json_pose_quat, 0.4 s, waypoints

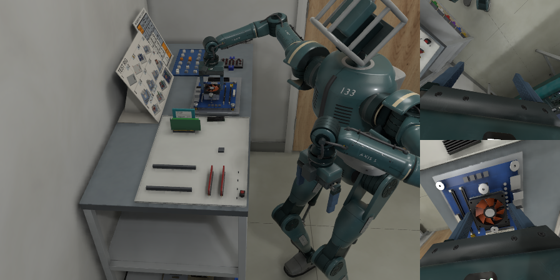R 224 -634 944, 1 -1 -100, 82 -58 1, 79. L 413 262 1115, 0 0 -100, 0 100 0, 110. Base. Camera 1015 811 1916, -37 -70 -62, -87 50 -4
{"right": {"position": [0.224, -0.634, 0.944], "rotation": [0.005, 0.888, 0.459, 0.002], "gripper": 0.079}, "left": {"position": [0.413, 0.262, 1.115], "rotation": [0.000, 0.000, 1.000, 0.000], "gripper": 0.110}, "base": [0.000, 0.000, 0.000]}

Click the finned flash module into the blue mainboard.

{"right": {"position": [0.225, -0.634, 0.946], "rotation": [0.002, 0.889, 0.459, 0.001]}}
